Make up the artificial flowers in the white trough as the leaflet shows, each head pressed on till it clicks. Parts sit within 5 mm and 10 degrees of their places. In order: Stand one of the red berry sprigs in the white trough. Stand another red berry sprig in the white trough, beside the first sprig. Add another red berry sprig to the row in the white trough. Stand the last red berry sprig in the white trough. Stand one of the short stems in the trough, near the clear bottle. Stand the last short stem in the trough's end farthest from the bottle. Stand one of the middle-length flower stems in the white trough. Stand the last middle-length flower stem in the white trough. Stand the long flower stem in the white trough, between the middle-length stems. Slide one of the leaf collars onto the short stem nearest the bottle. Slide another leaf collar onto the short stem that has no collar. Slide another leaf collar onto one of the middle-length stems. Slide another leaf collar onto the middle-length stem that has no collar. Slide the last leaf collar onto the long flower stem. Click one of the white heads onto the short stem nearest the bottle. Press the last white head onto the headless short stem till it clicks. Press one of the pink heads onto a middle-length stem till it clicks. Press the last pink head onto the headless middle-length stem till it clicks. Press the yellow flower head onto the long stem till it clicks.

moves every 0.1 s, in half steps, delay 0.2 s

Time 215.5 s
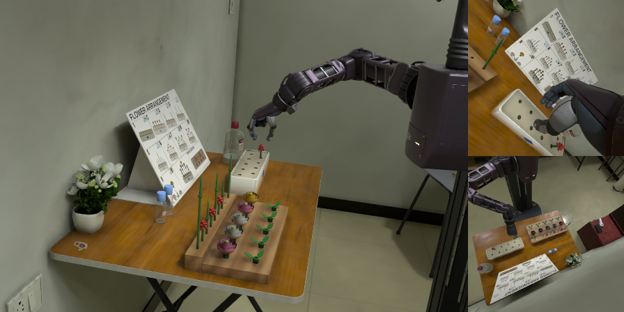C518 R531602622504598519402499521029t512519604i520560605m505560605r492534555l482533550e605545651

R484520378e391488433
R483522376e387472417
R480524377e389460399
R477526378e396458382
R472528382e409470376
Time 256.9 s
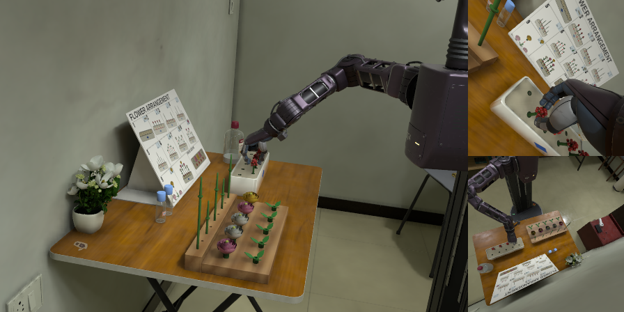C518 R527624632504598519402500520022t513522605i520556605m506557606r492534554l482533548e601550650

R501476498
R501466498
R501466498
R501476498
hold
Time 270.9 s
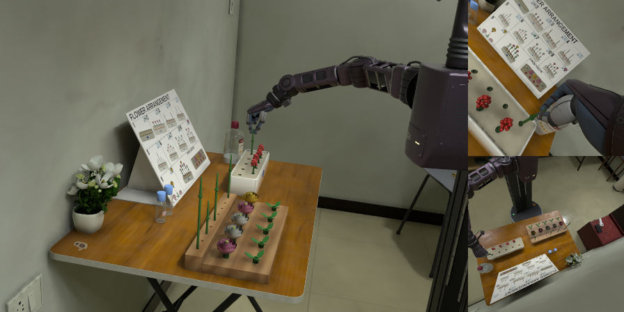C518 R528613682491600501400491503000t513533605i514547606m505536557r492535551l482534546e611551652

hold
hold
Rt500503499i500497499
Rt500501500i500499500
Rt500499500i500501500
Rt500496500i500503500
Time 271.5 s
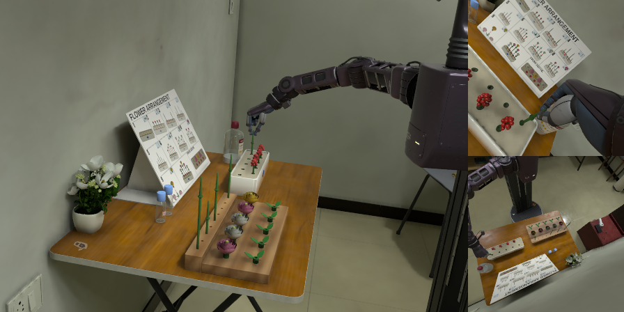C518 R528614682491600501400491503000t513533605i513547606m505536557r492535551l482534546e610551652

Rt500494500i499505500
Ri499506500m500500502r500500502l500500501
Ri499503500m500500504
Rm500500504r500500503
Rm500500502l500500501
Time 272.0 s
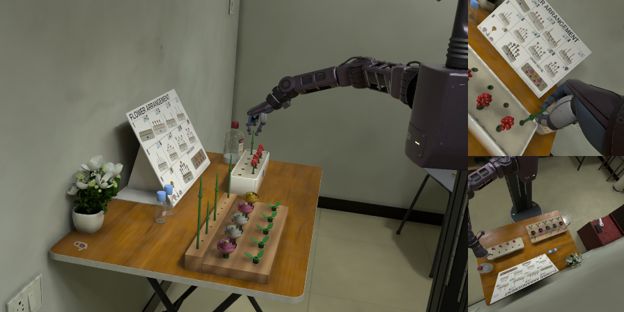C518 R528614682491600501400491503004t512527605i513552606m505536558r492535552l482534546e610551652

Rm500500502l500500501
Rr500500501l500500501
Rl500500501
Rr500499502l501499502
hold
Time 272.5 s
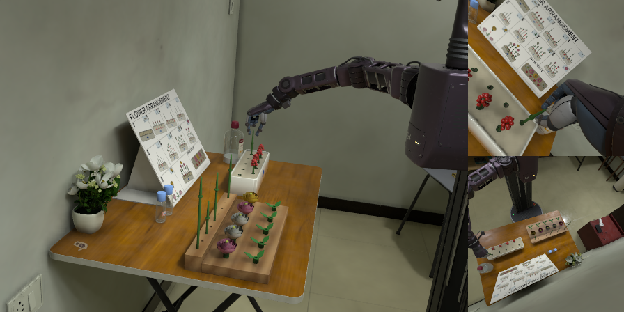C518 R528614682491600501400491503005t513526605i513552606m505536562r492535554l482534548e610551652

R502496497t500498500i500503500l500500501
R502488497l500500501
R501472496i500502500
R498450492
R495434475
R490424453499498502500
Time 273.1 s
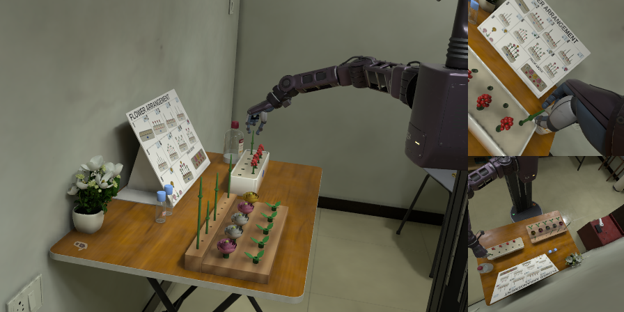C518 R528612682491600501400491503008t512525605i513554606m505536563r492534556l482533550e611550652

R486430426
R480440406
R477452389
R474462383
R473470380500498500500
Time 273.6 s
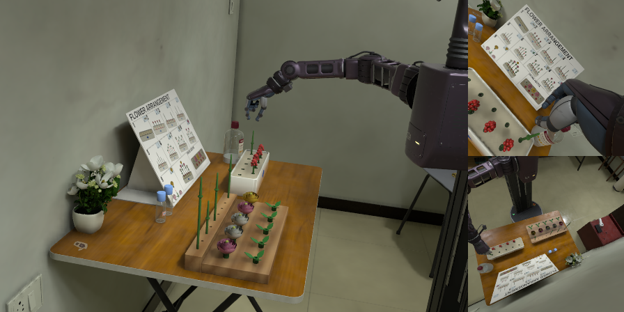C518 R526597670490600500400490502008t512524605i513554606m505536563r492534556l482533550e617547653

R473476377
R473480377498498499500
R474486378498498499500
R475488381498496499500
R476488387500494500500
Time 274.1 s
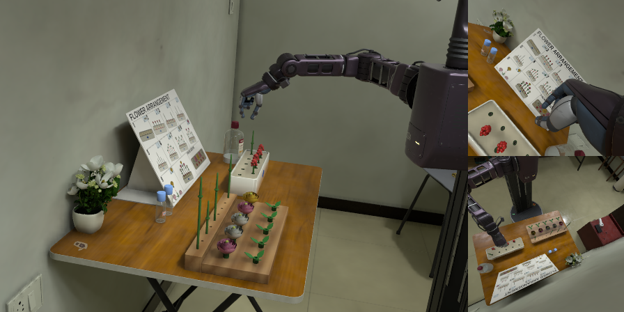C518 R520590642491600501400491501008t512524605i513554606m505536563r492534556l482533550e613546653

R478490398500490500500e450470482
R480492406500488500500e448462481
R481492409500488500500e448466478
R478498398498490499500e439480472
R475502388e430482464
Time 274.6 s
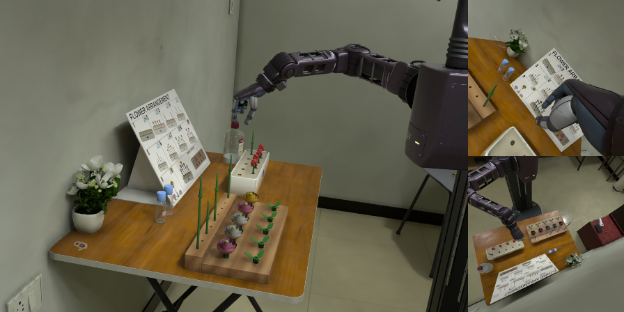C518 R514587616491600500401491495008t512524605i513554606m505536563r492534556l482533550e601541649

R474504383499496502500e422482454
R474508378500496500500
R474512378500496500500
R473514380
R473516380499498502500
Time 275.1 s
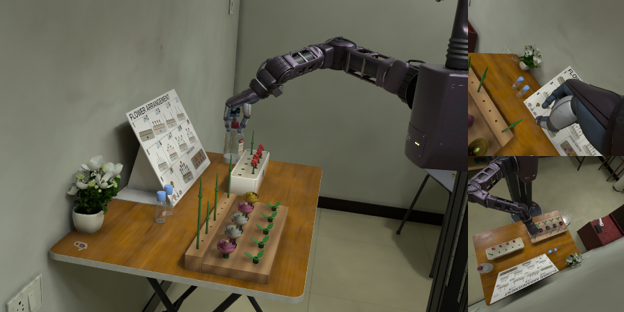C518 R508588590491600499401491490008t512524605i513554606m505536563r492534556l482533550e584536640

R473520380e425506420
R473522380499498502500e430506414
R475528381500498500500e434510407
R476534384e442518405
R478544390
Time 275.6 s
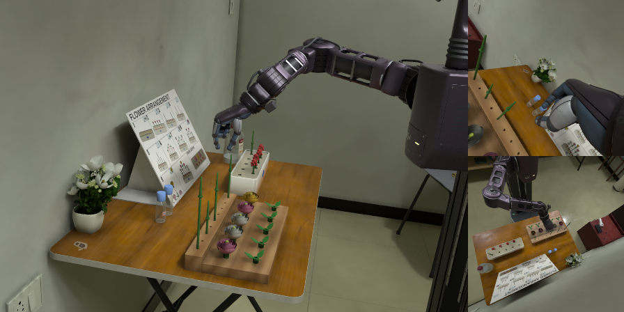C518 R502593561491600499401491488008t512524605i513554606m505536563r492534556l482533550e565537621

R479554400499498502500
R483560420
R489560443
R494544470
R499526487
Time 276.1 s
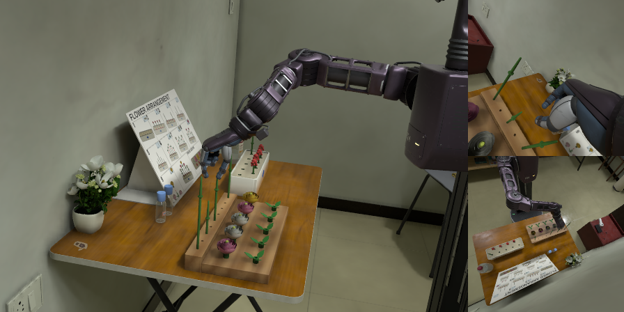C518 R496604536492600498401492487008t512524605i513554606m505536563r492534556l482533550e553545599

R501512496
hold
hold
hold
hold
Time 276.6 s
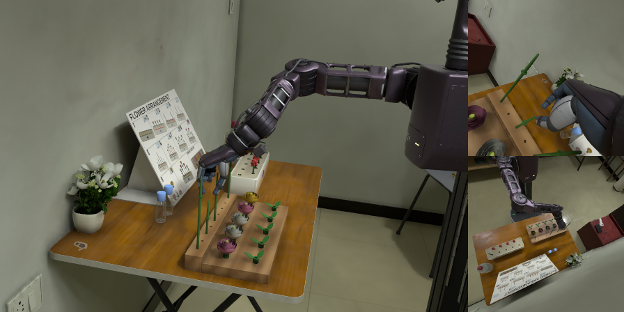C518 R495611532491600498401491487008t512524605i513554606m505536563r492534556l482533550e552549595

hold
R503498499
hold
R503500499
R503500499
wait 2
R501508498
R501518498503500499500e498504492
R499532497e497512486
R499538497
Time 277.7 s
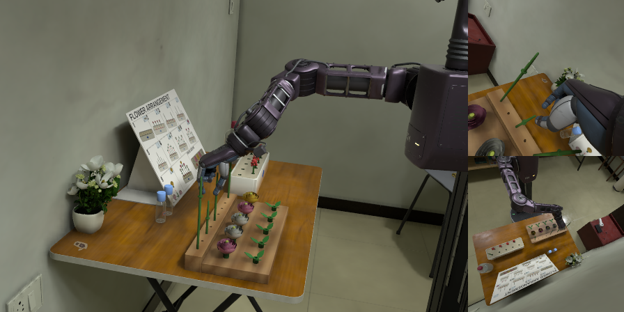C518 R495611533491600498401491487008t512524605i513554606m505536563r492534556l482533550e552550595

R501534498
R503524499
hold
hold
R501500498
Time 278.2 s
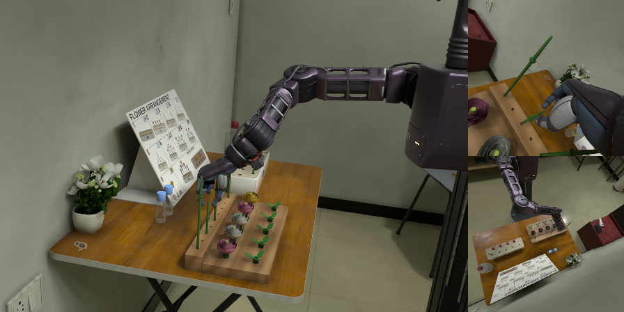C518 R495619533492600499401492487008t512524605i513554606m505536563r492534556l482533550e552554593

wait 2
Rt500507500i500494500
hold
Ri500494500
Rt500506500i501493500
Rt500506500i501494500
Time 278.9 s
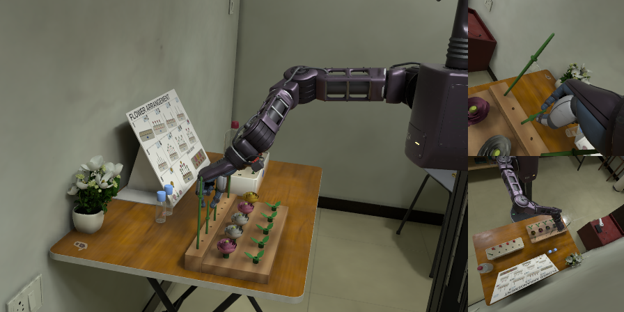C518 R495619533492600499401491487001t512530605i513550606m505536563r492534556l482533550e552554593

Rt500506500i501494499
Rt501505498i501494498m500500499r500500499l500500499
Rm500500498r500500497l500500498
Rm500500497
Rm500500497l500500498
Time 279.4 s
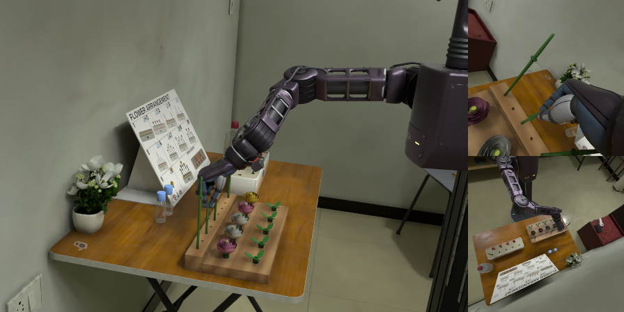C518 R495619533491600499401491487000t512533606i514546606m505536562r492534556l482533550e552554593

Rr500500498l500500498
R501498498
R501494498m500500498l500501499
R501488498
R503476499r499501499
R503464499
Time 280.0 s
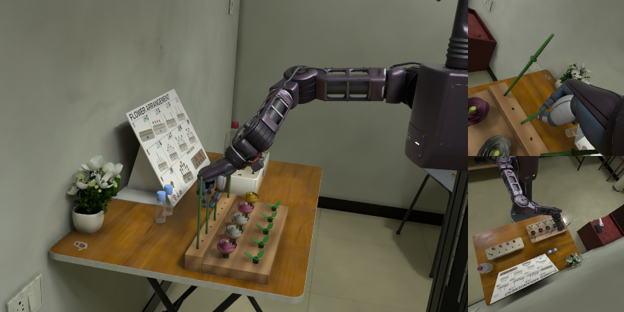C518 R495619533492600499401491487000t513532605i514546606m505536558r492534552l482533547e552554593

R506448502
R512436508
R520428518
R529424526e514442540
R538424541
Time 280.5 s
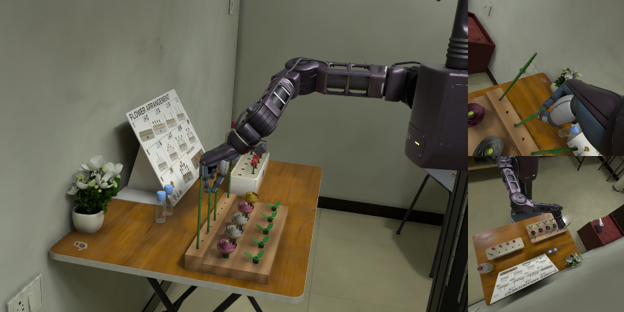C518 R496608534491600499401491487000t513532605i514546606m505536557r491535551l482534547e552549596

R545426556
R551434569
R553442580
R550454592e560472592
R545464599e569476593
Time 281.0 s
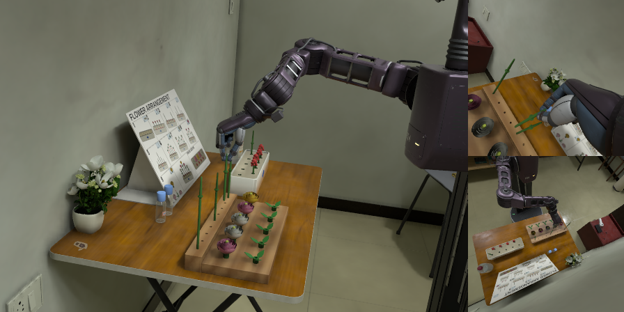C518 R506591546491600499401491487000t513532605i514546606m505536557r491535551l482534547e558537610

R538472603
R533478607
R527484613
R521488614
R516492615500498500500
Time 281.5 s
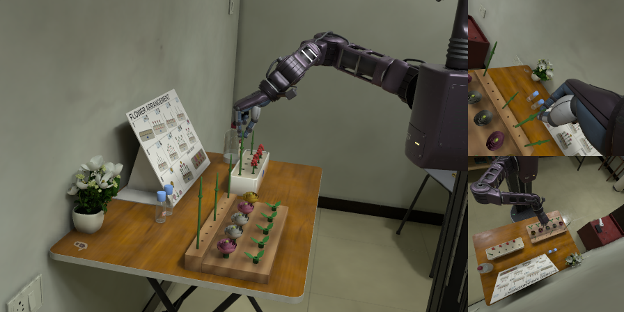C518 R515584571491600499401491487000t513532605i514546606m505536557r491535551l482534547e574533631

R511498615e583516552
R508506615
R505514613
R501524608
R497534603
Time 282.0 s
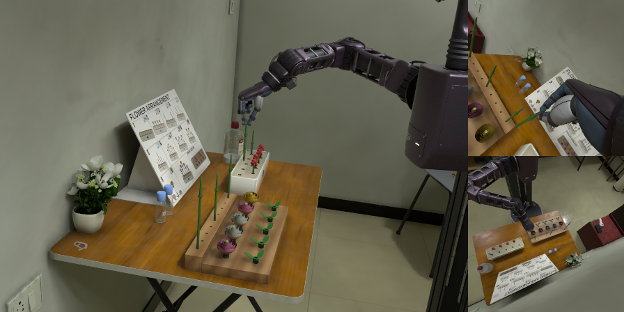C518 R518583599491600499401491486000t513532605i514546606m505536557r491535551l482534547e595537646

R498544592
R498548580
R498548561
R498544544
R499534528
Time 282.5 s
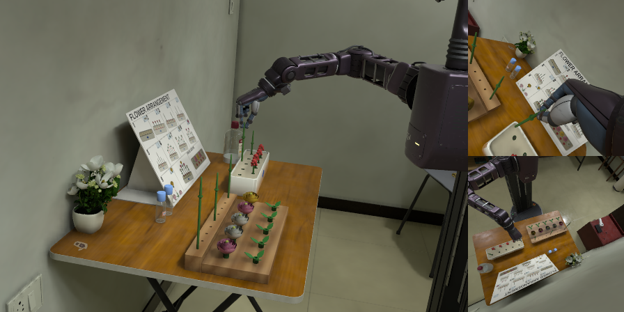C518 R517593622491600499401491486000t513532605i514546606m505536557r491535551l482534547e605543651

R499524516
R500514507
R501510503
hold
hold
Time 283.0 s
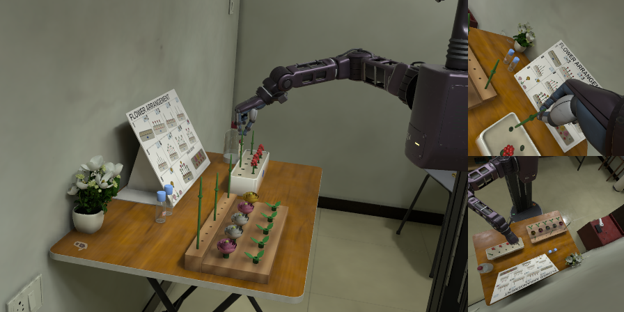C518 R516600628491600499401491486000t513532605i514546606m505536557r491535551l482534547e606546651

hold
hold
hold
R501498496
hold
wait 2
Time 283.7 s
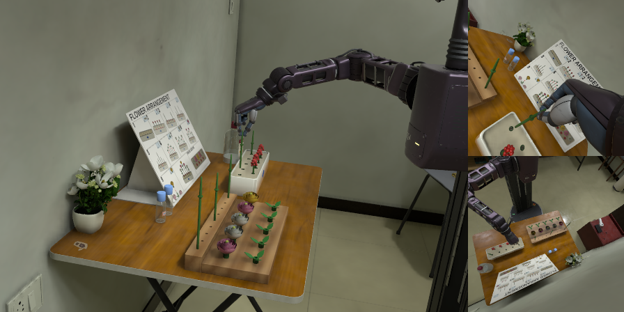C518 R516600628491600499401491486000t513532605i514546606m505536557r491535551l482534547e606546651

hold
R499502497
R499506497
R502508497
R502508497
R502510497
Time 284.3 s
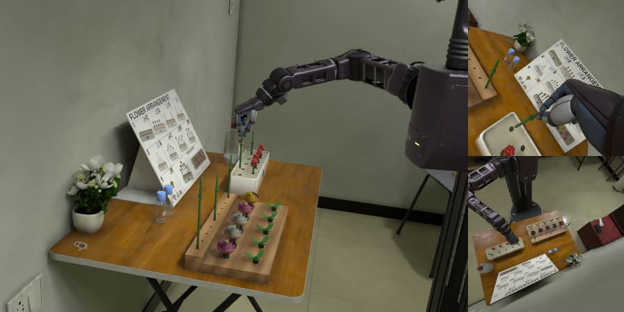C518 R516601628491600499401491486000t513532605i514546606m505536557r491535551l482534547e606546651

R502510497
R502512497
R501512498
R501512498
R501512498
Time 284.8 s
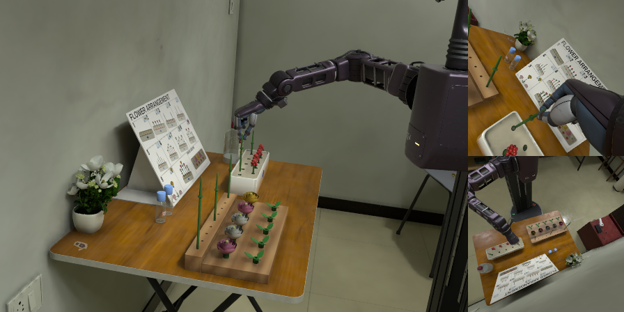C518 R516603627491600499401491486000t513532605i514546606m505536557r491535551l482534547e606546651

R501512498e497498498
R501512498e495496497
R499512497
R501512498
R501512498
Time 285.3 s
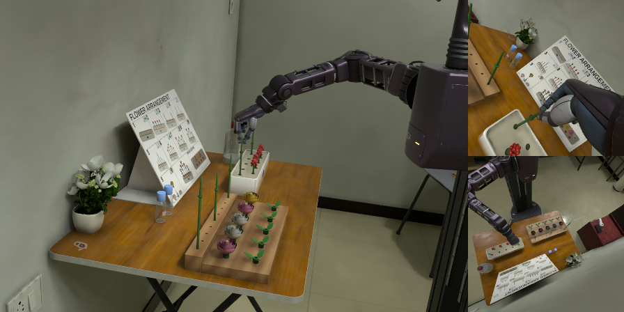C518 R517606628491600499401491486000t513532605i514546606m505536557r491535551l482534547e605546651

R501512498
R502512497
R501512498
R501512498
R501512498
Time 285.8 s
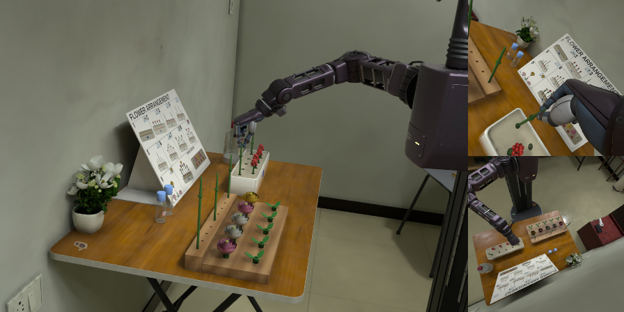C518 R516610627491600499401491486000t513532605i514546606m505536557r491535551l482534547e604547651

R502512497
R502512497
R501512498
R501510498
R501508498
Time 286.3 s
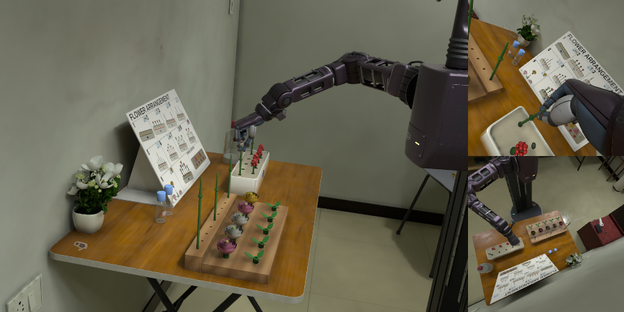C518 R517613627491600499401491486000t513532605i514546606m505536557r491535551l482534547e603548650

hold
hold
hold
Rt501503499i500497499
Rt500501500i500499500
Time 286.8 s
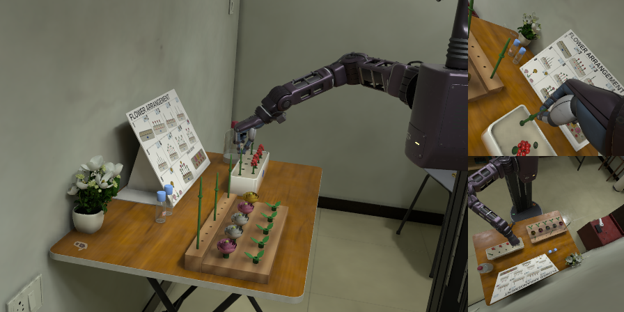C518 R517614627491600499401491486000t513532605i514546606m505536557r491535551l482534547e603548650

Rt500498500i500502500
Rt500496500i500503500
Rt500493499i499507499m500500501
Rm500500502r500500502l500500501
Rt500497500i499504500r500499503l501499502
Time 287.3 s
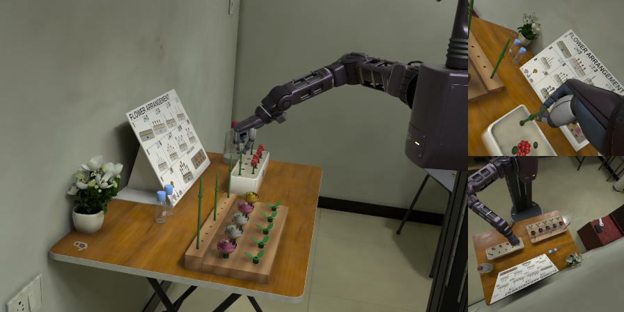C518 R517614627491600499401491486000t513530605i514548606m505536557r491535551l482534547e603548650

Ri500501500m500500502l501499503
Rt500501500m500500502r500500502
Rt500501500r500500502
Rm500500502
Rm500500502
hold
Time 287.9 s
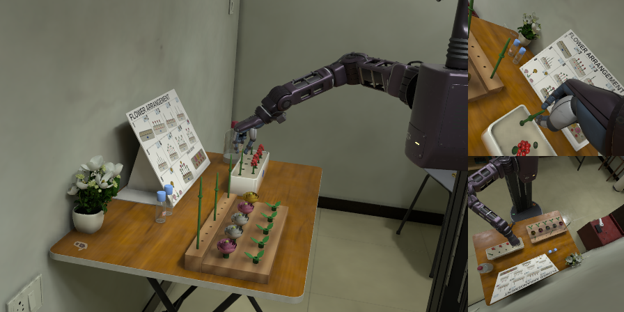C518 R517614627491600499401491486005t513526604i513552605m505536561r491534555l482533550e603548650

Rt500498500i500502500
R501494498
R501488498
R501472496
R500454493
R497436479
R492424461
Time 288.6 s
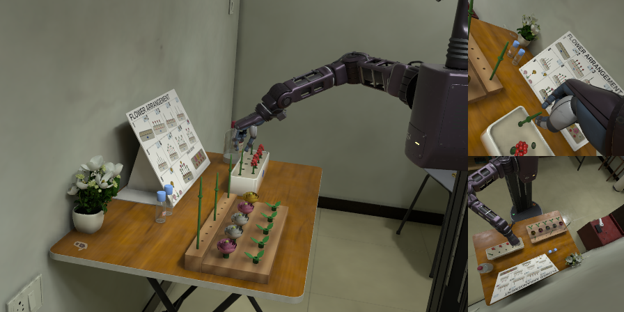C518 R517611627491600499401491486008t512524604i513554605m505536562r491534555l482533550e604548650

R486424438
R479432419e464470486
R476450405
R474466397500502500500
R476492398
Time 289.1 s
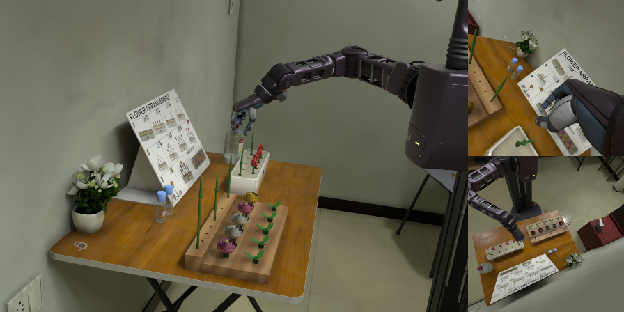C518 R514595615491600499401491486008t512524604i513554605m505536562r491534555l482533550e601543650

R477514406
R484530425
R489538447
R495532471
R499520487500500500500
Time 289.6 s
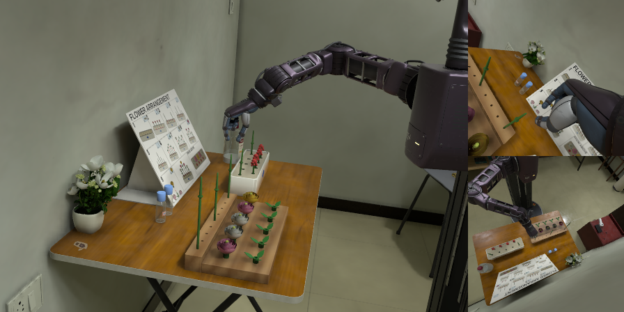C518 R508596594491600499401491487008t512524604i513554605m505536562r491534555l482533550e586541642

R501508496
hold
hold
R501508498
R501520498
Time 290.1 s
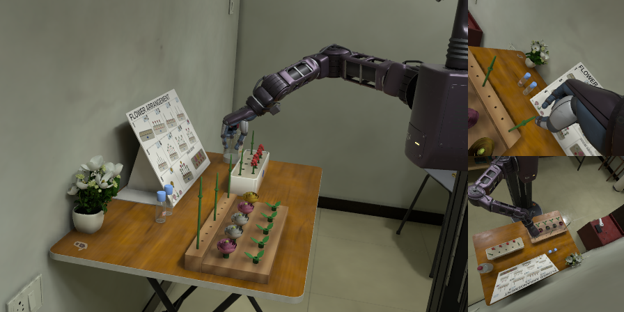C518 R508600591491600499401491487008t512524604i513554605m505536562r491534555l482533550e583543640

R501532498e495508497
R501538498
R501532498
R501522498
R501510498
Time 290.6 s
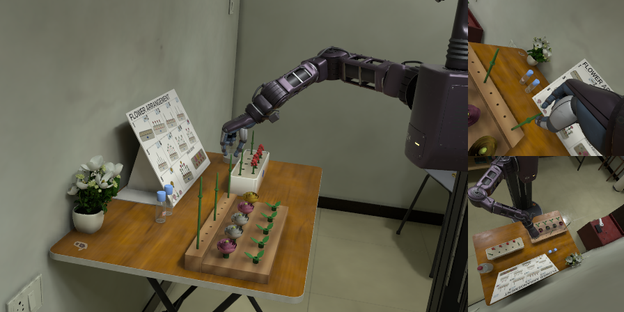C518 R508606591491600499401491487008t512524604i513554605m505536562r491534555l482533550e582544639

hold
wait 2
Rt500505500i500495500
hold
Rt500505500i500495500
Rt500505500i501494500
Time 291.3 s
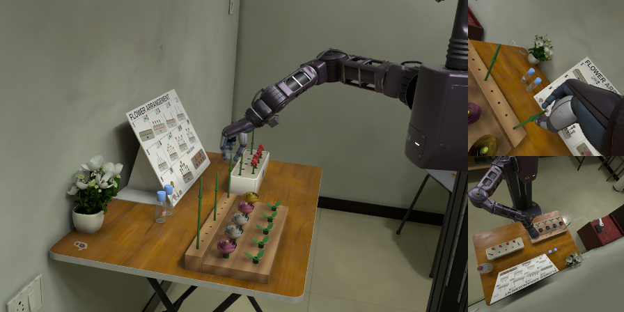C518 R508608591491600499401491487007t513525604i513553605m505536562r491534555l482533550e582546639

Rt500505500i501495500
Rt500505500i501494500
hold
Rt501504498i501494498m500500499r500500499
Rm500500498r500500498l500500498
